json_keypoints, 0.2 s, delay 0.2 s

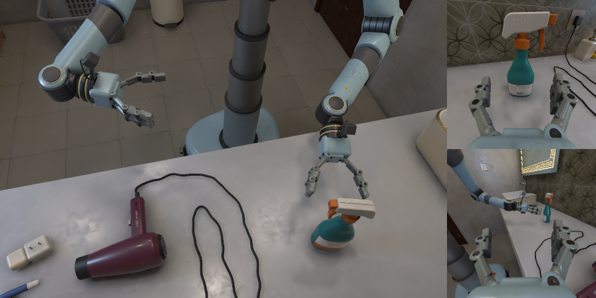R 519 27 248, -42 91 -6, 91 41 -4, 104. L 455 471 119, 87 46 -19, 47 -88 0, 104. Camera 884 395 797, -49 -26 -83, -52 86 3
{"right": {"points": [568.9, -82.1, 255.0, 462.7, 1.0, 250.1, 575.3, 52.4, 245.1]}, "left": {"points": [351.1, 415.8, 141.9, 484.1, 416.4, 118.5, 425.9, 525.8, 118.8]}}

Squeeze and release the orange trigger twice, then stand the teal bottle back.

{"right": {"points": [569.5, -81.8, 255.0, 463.2, 1.2, 249.8, 575.8, 52.7, 244.9]}, "left": {"points": [342.0, 411.3, 151.8, 475.2, 412.1, 129.1, 416.8, 521.5, 129.4]}}
